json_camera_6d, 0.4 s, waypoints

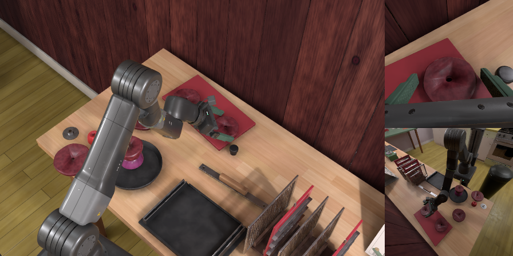R 113 -9 1763, 74 25 63, 25 77 -59, 110. Base. Camera 1420, 0 -61 -79
{"arm": {"position": [0.113, -0.009, 1.763], "rotation": [0.626, -0.594, -0.505, 0.247, 0.766, -0.594], "gripper": 0.110}, "base": [0.000, 0.000, 0.000]}

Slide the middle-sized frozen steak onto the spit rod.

{"arm": {"position": [0.114, -0.007, 1.766], "rotation": [0.627, -0.594, -0.505, 0.248, 0.766, -0.593], "gripper": 0.070}, "base": [0.000, 0.000, 0.000]}
